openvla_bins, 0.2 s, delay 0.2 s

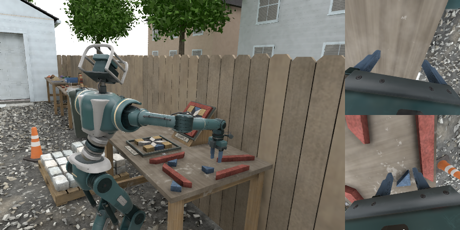R 253 254 1347, -4 97 25, 52 23 -82, 52. L -414 81 1872, -3 97 22, -87 8 -49, 110. Base. Camera 623, 3 -97 -23

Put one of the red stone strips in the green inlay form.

140 133 116 127 128 127 120 128 128 128 128 128 128 255 128 128 128
